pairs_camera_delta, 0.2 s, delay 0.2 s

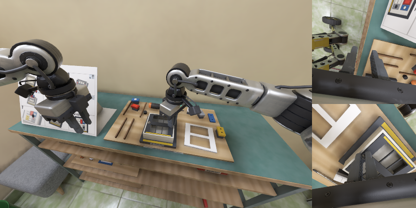R 66 81 436, 0 79 61, -69 44 -57, 8. L -239 69 341, -1 79 61, 18 -60 78, 28. Base. Camera 1206, 0 -79 -61

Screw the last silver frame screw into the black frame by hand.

R: position x=+0 y=+1 z=+1 rotation rx=+0.0 ry=+44.2 rz=+34.1 grip=-8 | L: position x=+0 y=+0 z=+0 | base forward=+0 left=+0 turn_left=+0.0
